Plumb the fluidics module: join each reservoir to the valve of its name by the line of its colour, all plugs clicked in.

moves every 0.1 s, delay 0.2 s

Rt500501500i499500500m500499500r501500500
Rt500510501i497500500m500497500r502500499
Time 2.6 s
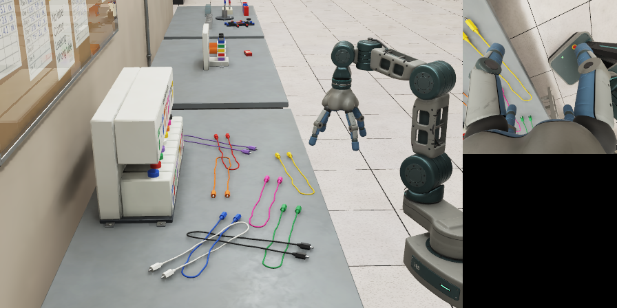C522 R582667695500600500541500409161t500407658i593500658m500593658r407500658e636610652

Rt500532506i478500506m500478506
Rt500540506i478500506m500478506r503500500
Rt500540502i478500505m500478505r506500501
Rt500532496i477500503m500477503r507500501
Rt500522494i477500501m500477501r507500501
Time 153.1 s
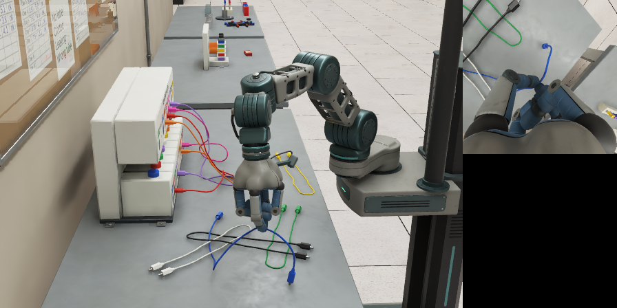C522 R512667545506598482477484404000t500485654i477500594m500499647r515500622e549594613

R485520514499503501500
R488523511499503501500
R492525508
R495526505499502501500
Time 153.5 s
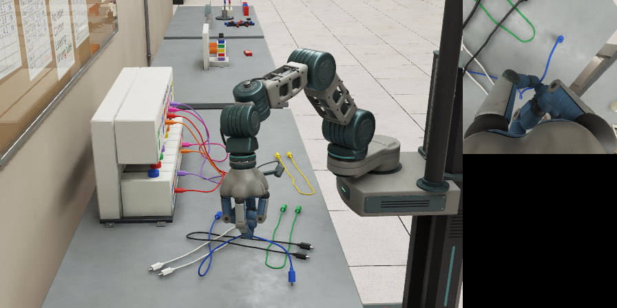C522 R505675551505598480474482405000t500485654i477500594m500499647r515500622e547594616

R498526502499502501500
R499525501499502501500
R499521501
R500515501500501501500
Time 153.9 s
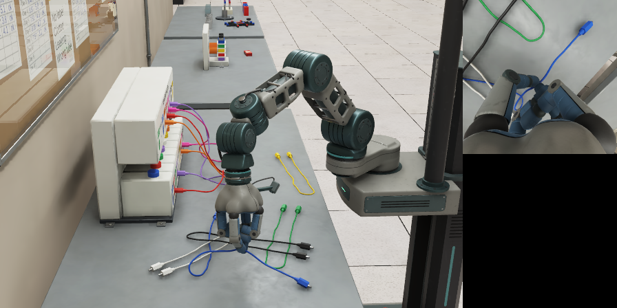C522 R503687553503598479471481406000t500485654i477500594m500499647r515500622e545595615

R500511500
R501509500
hold
hold
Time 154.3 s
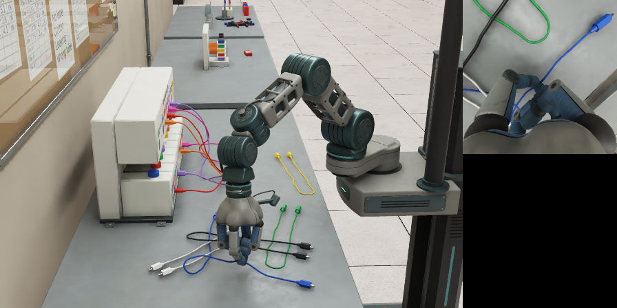C522 R503693553502598479470481407000t500485654i477500594m500499647r515500622e544597614

R500499500
hold
hold
hold
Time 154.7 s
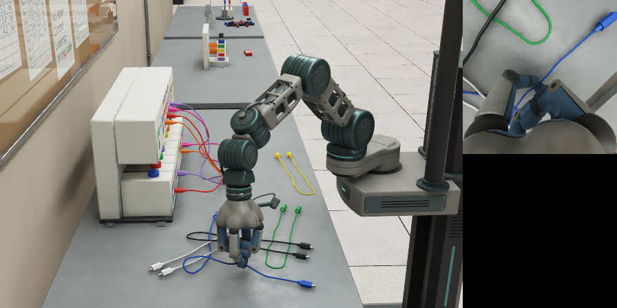C522 R503694553502598479470480407000t500485654i477500594m500499647r515500622e544597614

hold
R500500500t500505501m500508505
Rt500507500m500507504
Rt500508499
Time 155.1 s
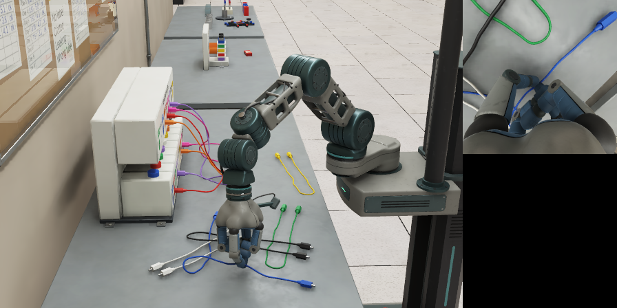C522 R503694553502598479470480407000t500485655i477500594m500499647r515500622e544597614

Rt500511495m500507504
Rt500512494m500507504
Rt500513494m500507504
Rt500513493m500508504
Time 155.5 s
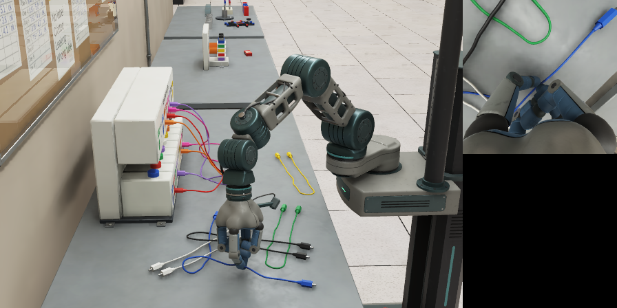C522 R503694553502598479470480407000t500489656i477500594m500504649r515500622e544597614

Rt500513492m500508504
Rt500514492m500508505
Rm500508505
Rt500513492m500508505
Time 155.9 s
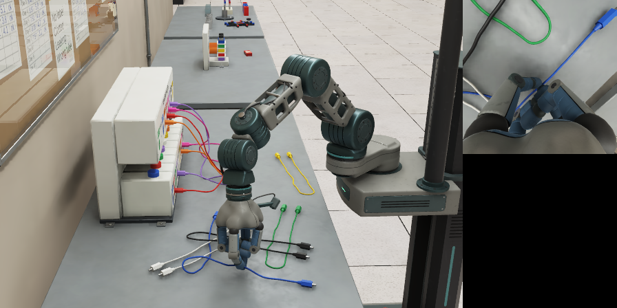C522 R503694553502598479470480407000t500492656i477500594m500506649r515500622e544597614

Rm500508505
Rt500513492m500508505
hold
Rm500508505
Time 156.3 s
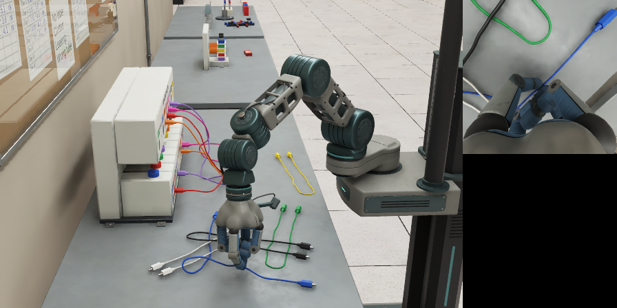C522 R503694553502598479470480407000t500493656i477500594m500508649r515500622e544597614

hold
Rm500508505
Rm500508504
hold
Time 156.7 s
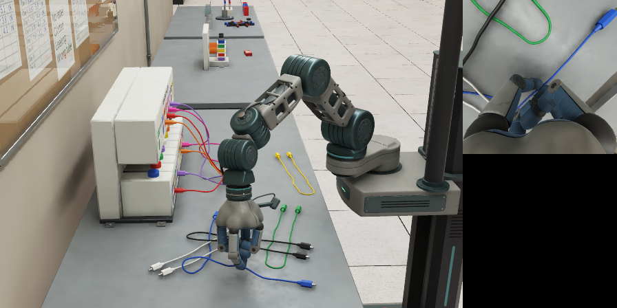C522 R503694553502598479470480407000t500494656i477500594m500508649r515500622e544597614

Rm500508505
Rm500508505
hold
hold
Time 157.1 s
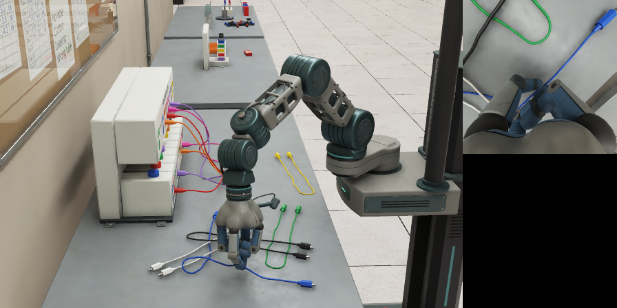C522 R503694553502598479470480407000t500495655i477500594m500510648r515500622e544597614

hold
Rm500508505
hold
hold
hold
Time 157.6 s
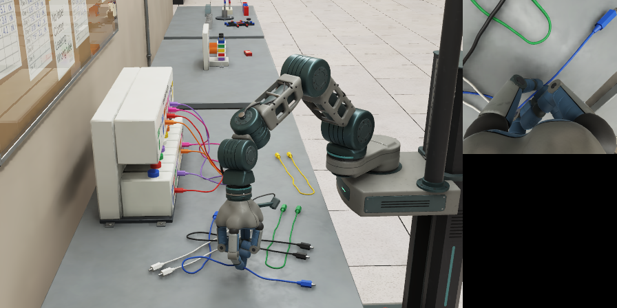C522 R503694553502598479470480407000t500496655i477500594m500510648r515500622e544597614

hold
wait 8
Rt500495500
hold
Rt500495500m500508505
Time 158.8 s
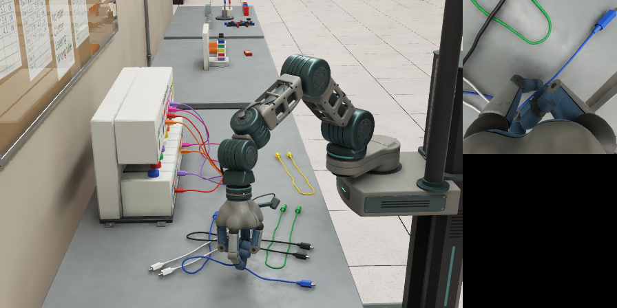C522 R503694553502598479470480407000t500496655i477500594m500511648r515500622e544597614

Rt500495500m500509504
Rt500495500m500509504
Rt500494500m500508504
Rt500493501m500506503
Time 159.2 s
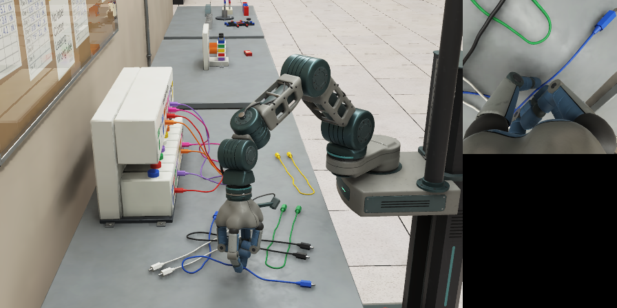C522 R503694553502598479470480407013t500489655i477500594m500520654r515500622e544597614

Rt500492502
Rt500491502
Rt500491502
Rt500493501m500501500
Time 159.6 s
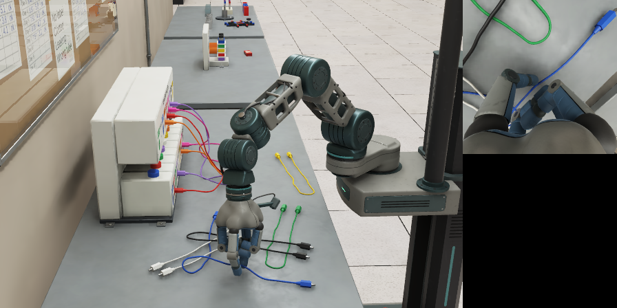C522 R503694553502598479470480407028t500480656i477500594m500527657r515500622e544597614

hold
Rt500498500
Ri499500504r507500488
R500496501r509500483
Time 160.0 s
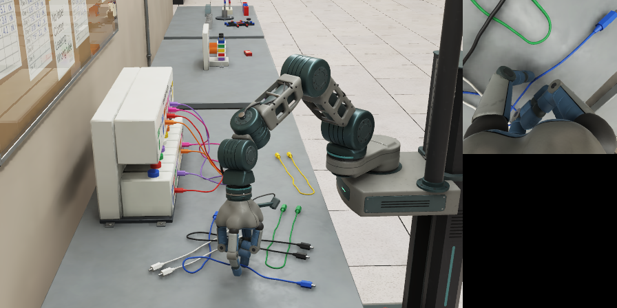C522 R503694553502598479470480407037t500472658i477500594m500528657r515500622e544597614

R501490501
R507484507498501500500
R517481517496501500500
R526483528494501501500
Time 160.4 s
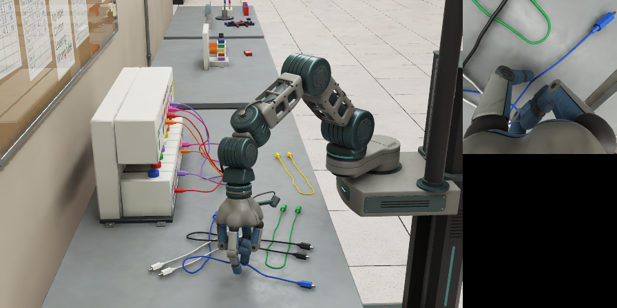C522 R504691554502598478470480407038t500472658i477500594m500528657r516500622e546594616

R533489535492502501500
R537494538491502501500e534473537
R539496539491502501500
R540497539492502500500
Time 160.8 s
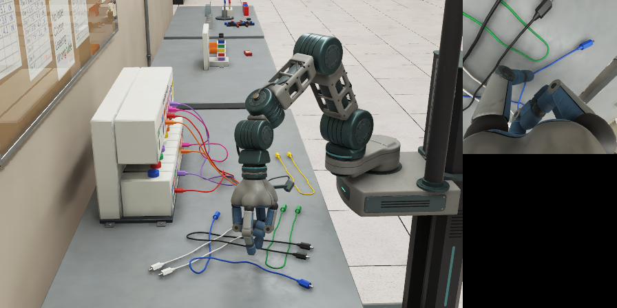C522 R515685565499595468468470410038t500472658i477500594m500528657r516500622e559581631

R538497540492502500500
R528499530494501500500e520494537
R516501516497500499500e496498532
R509503509499500499500e483500530
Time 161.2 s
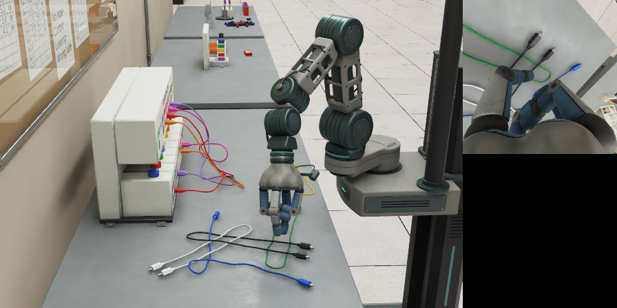C522 R532683581496590456466457416038t500472658i477500594m500528657r516500622e572576648

R507503509499500499500e484500525
R508502508498500499500e489500519
R508502506e492500515
R506502506499500500500e494500513
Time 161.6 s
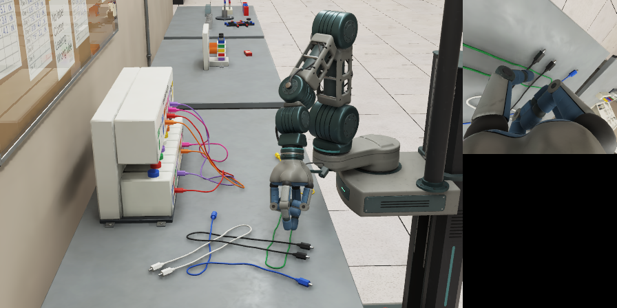C522 R536684586496588453466455418038t500472658i477500594m500528657r516500622e567576659

R506502507498500500500e495500513
R506505505e493501508
R503510503e491502499
R501510501e491502495
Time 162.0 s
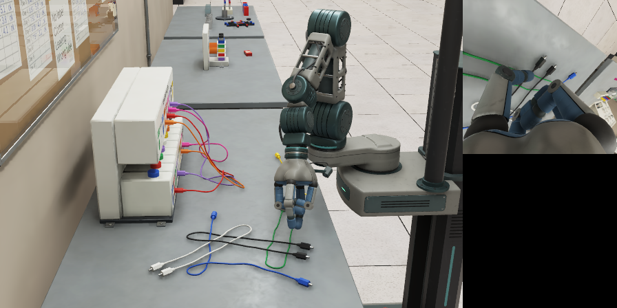C522 R538685588496587451465453419038t500472658i477500594m500528657r516500622e564576663

R500507500e494502496
R500503500e497501498
hold
hold
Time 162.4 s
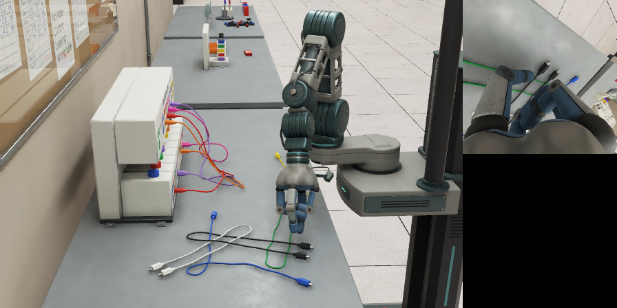C522 R539689589496587451465453419038t500472658i477500594m500528657r516500622e561577662

hold
Rt500516500
Rt500520497
Rt500521494
Rt500522490
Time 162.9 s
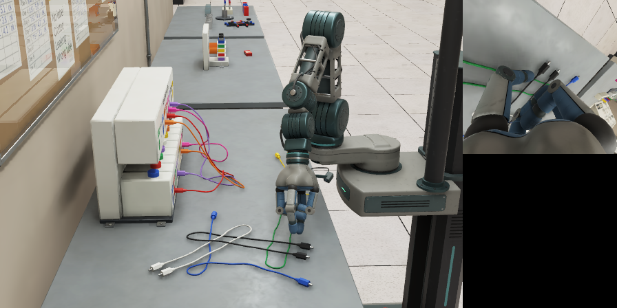C522 R539689588496587451465453419031t500479658i477500594m500528657r516500622e561577662

hold
hold
hold
hold
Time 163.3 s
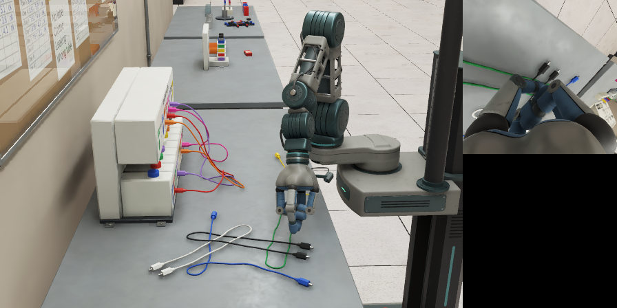C522 R539689588496587451465453419006t500504648i477500594m500528657r516500622e561577662

hold
R500505500500501500500r507500486
R500510501500502500500
R501516501500503500500e492504490
R501519501500503500500e490506487
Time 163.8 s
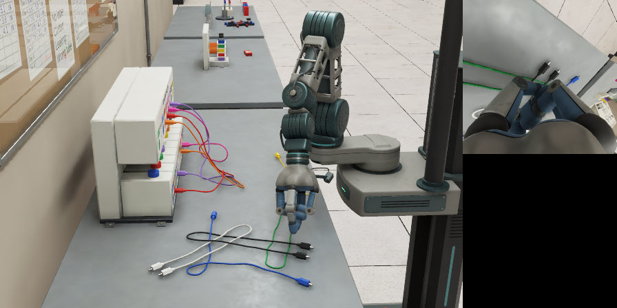C522 R539690588496587451465453419005t500505648i477500594m500528657r516500622e560577660

R500518501e491507487
R500514500
R501510500
R500506501
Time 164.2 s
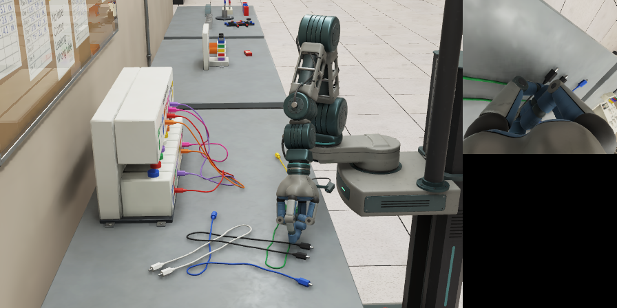C522 R539698589494587451462453420005t500505648i477500594m500528657r516500622e557580655

R500503500
hold
Rt500501500
hold
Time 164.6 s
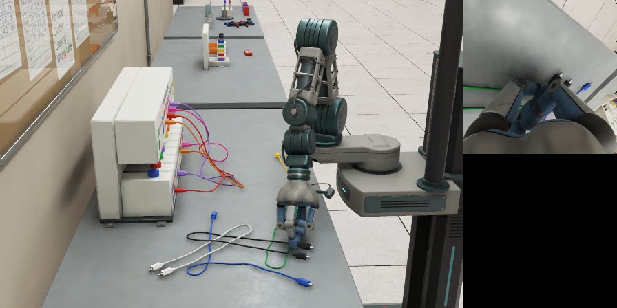C522 R539700589494587451462453420004t500506648i477500594m500528657r516500622e556580653

Rm500493501
Rt500501499m500486495
Rt500499500m500484493
Rt500500499m500484492
Rm500484492
Rt500501500
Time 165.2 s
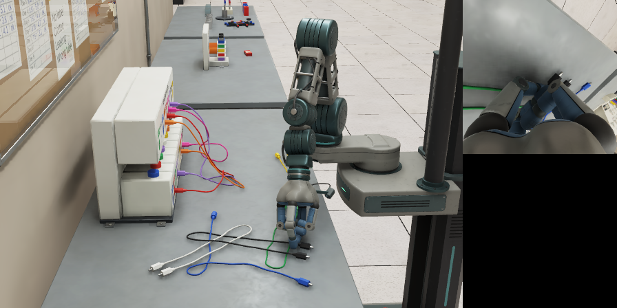C522 R539700588494587451462453420000t500505648i477500594m500521656r516500622e556580653

Rt500503499m500485492
hold
Rt500504499
hold
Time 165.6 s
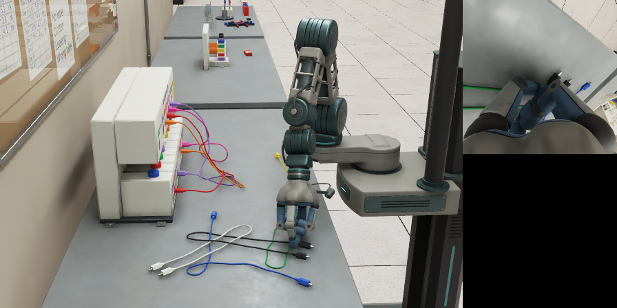C522 R539700588494587451462453420000t500505648i477500594m500520656r516500622e556580653

Rt500505498
hold
hold
R500496500
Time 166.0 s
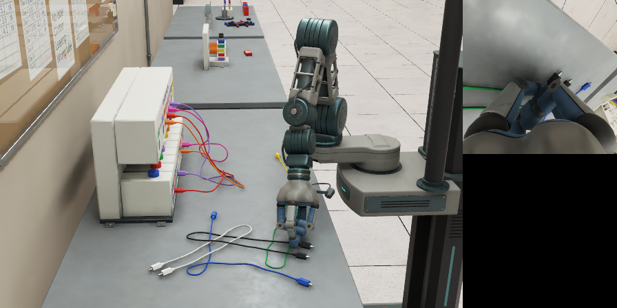C522 R539700589494587451462453420000t500506648i477500594m500521656r516500622e556580653

R500491500501501499500e504498512
R499486501505504498500t500499498e506497516
R499483502509506496500t500499497e507496514
R499482502511508495500t500499497
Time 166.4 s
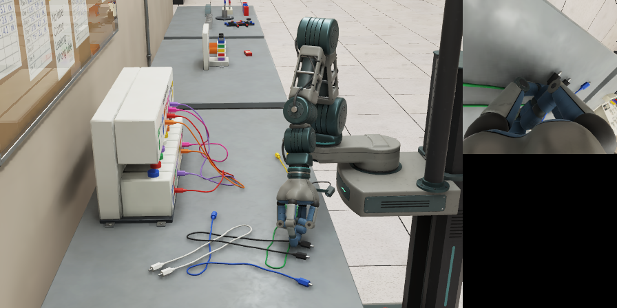C522 R539698589494588453461454420000t500506649i477500594m500521656r516500622e558580657

R498484502513509495500
R498485503513509495500t500504498
R498486503513509496500t500507498
R499489502511507497500t500509498
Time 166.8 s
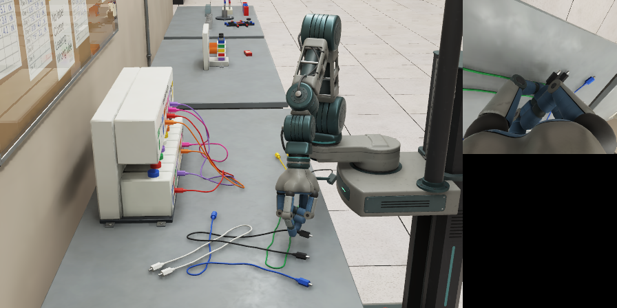C522 R539690590496595469448471419000t500503647i477500594m500518655r516500622e560578659

R499492501507505498500t500511498
R499496501503503499500t500510497
R500499500501501500500t500509496
Rt500507494
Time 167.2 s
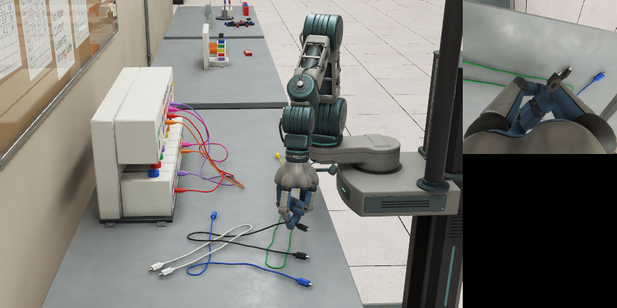C522 R538686592498598482440484422000t500507649i477500594m500522656r516500622e560578657

hold
hold
hold
R498499505500502500500r508500483
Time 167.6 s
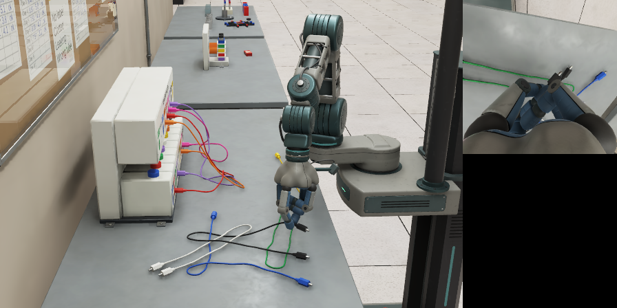C522 R538686592498598482439484422000t500508649i477500594m500522657r516500622e560578657

R495498512500505499500r508500484
R490497523500509498500
R486496532500512498500
R485494538501514498500
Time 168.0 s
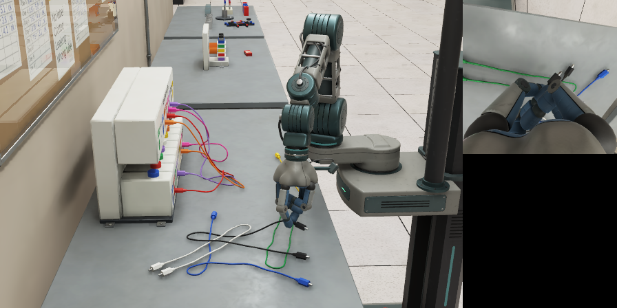C522 R537685595498598482435485425000t500507649i477500594m500522657r516500621e561578661

R484493540501515498500
R482492540500516498500
R481491539500516498500
R480489538501516497500
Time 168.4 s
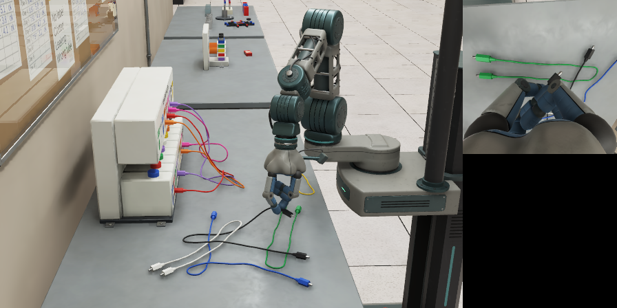C522 R530683611497599483420487441000t500507649i477500594m500522657r516500621e563576674

R479487536501516497500
R477485534500515498500
R477483534500515498500
R477482533501516498500
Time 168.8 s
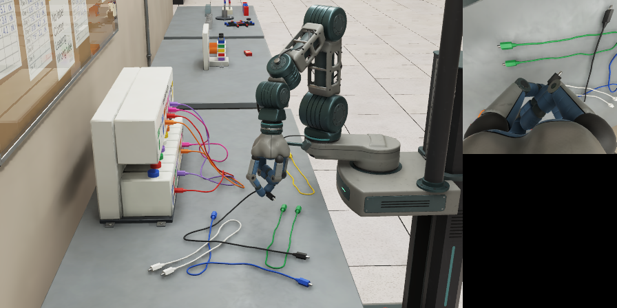C522 R521678628497599484408491461000t500507649i477500594m500522657r516500621e566576684

R478482533501516498500
R482481535500517498500
R486481537500517498500
R491481539501517498500
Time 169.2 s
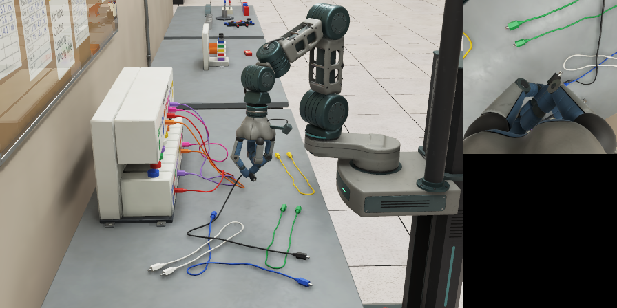C522 R512670643496599485401494485000t500507649i477500594m500522657r516500621e569576690

R496482539501517498500
R501484540500516499500
R505485541500516499500e520501517
R508485540500516498500
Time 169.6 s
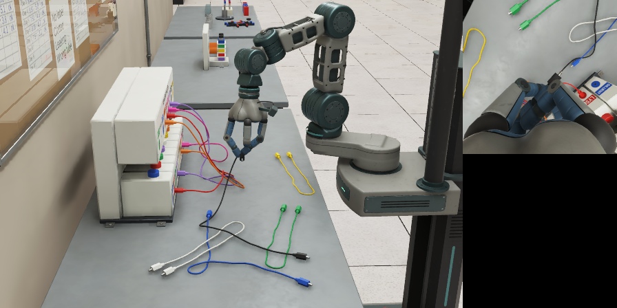C522 R509662659495599486401496510000t500507649i477500594m500522657r516500621e577576696

R509485540500515498500
R510486538500515498500
R509487535500514498500
R506491526500510498500
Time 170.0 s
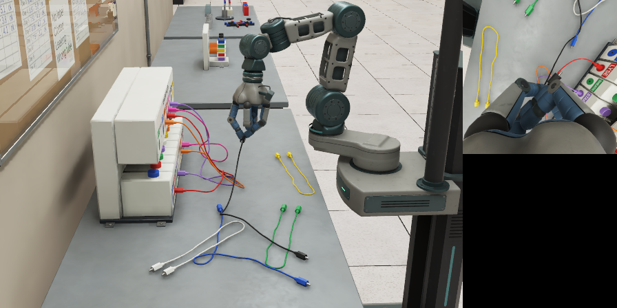C522 R512655677494599487406499533000t500507649i477500594m500522657r516500621e586577701

R504495516501506499500
R501497507
hold
R500500500
